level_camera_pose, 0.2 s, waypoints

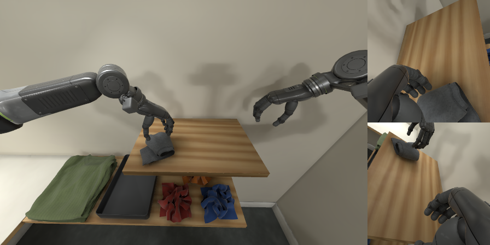R 301 251 365, -12 99 5, -93 -13 34, 44, tips 15 17 125, 21 77 125, 4 76 126, -12 77 122, -28 79 109. L -92 296 339, -7 100 -4, -87 -8 -48, 61, tips 15 -9 124, 21 -84 125, 4 -85 126, -12 -85 122, -27 -85 110. Base. Head 0 35. Camera 707, 0 58 81, 100 0 0
R575563341488599505407487534044t500500500i500500500m500500500r500500500l500500500 L477574335493600496413492452061t500500500i500500500m500500500r500500500l500500500 B500500500 E500500

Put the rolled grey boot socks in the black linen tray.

R575563341489599504407488534045i499499500l501501500 L479574336492600496413491452041t500490500i500511500m500512500r500512500l500506499
